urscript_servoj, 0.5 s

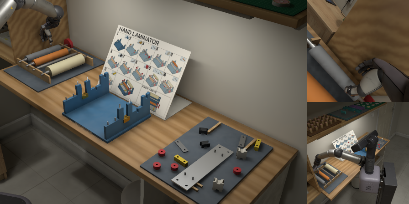R joints 113 1 -15 58 -120 56 79, 628 -148 962, 0 0 -100, 50 87 0, 49, tips 13 9 105, 17 70 105, 3 71 105, -11 71 102. Torso joints 816. Base. Camera -1064 -1057 1779, 83 16 -54, 21 -98 2
servoj([1.9794, 0.0239, -0.2608, 1.0099, -2.0942, 0.9807, 1.3719])
rq_move(99)
set_thumb([0.013, 0.009, 0.105])
set_index([0.017, 0.070, 0.105])
set_middle([0.003, 0.071, 0.105])
set_ring([-0.011, 0.071, 0.102])
set_torso([0.816])
set_base([0.000, 0.000, 0.0000])

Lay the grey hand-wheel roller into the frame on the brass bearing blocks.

servoj([1.8490, 0.0371, -0.2426, 0.9448, -2.0539, 0.9292, 1.3171])
rq_move(98)
set_thumb([0.013, 0.008, 0.105])
